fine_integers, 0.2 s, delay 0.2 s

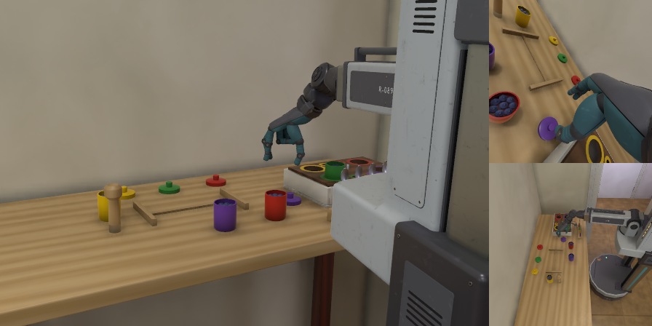R 633 91 122, 3 -2 -100, 76 65 1, 67, tips 15 7 122, 24 89 123, 6 89 123, -9 31 78, -18 32 70. Base. Camera -598 592 464, 92 -30 -26, -31 -95 2
63252,9052,12176,12990,28257,-110,6711,1484,670,12224,2406,8897,12290,631,8865,12326,-868,3117,7822,-1818,3234,7005,0,0,0

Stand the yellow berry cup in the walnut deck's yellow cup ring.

63490,18986,11678,13058,28301,-10,6712,1491,677,12226,2400,8895,12312,627,8886,12327,-871,3149,7720,-1783,3268,7002,19,2,0
